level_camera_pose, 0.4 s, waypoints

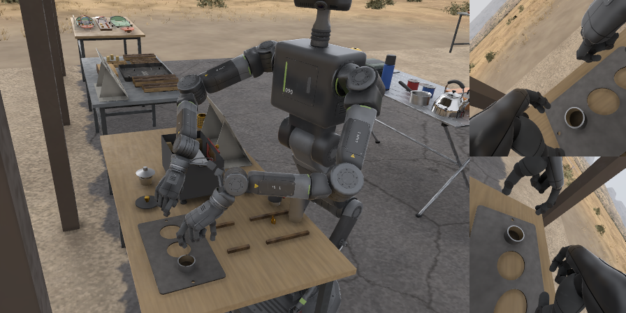R -180 765 1080, -17 99 1, -23 -3 -97, 23, tips 16 20 107, 17 73 108, 6 44 74, -10 40 66, -21 39 60. L -74 754 928, 1 100 1, 95 -1 32, 71, tips 15 -4 125, 24 -90 126, 6 -90 125, -10 -40 66, -21 -39 60. Base. Camera 883, 2 45 89, 100 -4 0
R455691520483599501477497403023t500500500i500500500m500500500r500500500l500500500 L481688482501600501595499532071t500500500i500500500m500500500r500500500l500500500 B500500500

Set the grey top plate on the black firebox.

R456700519478597497508498400024i499500500 L472702486500600500592500539071m501500500l501500499 B501500500
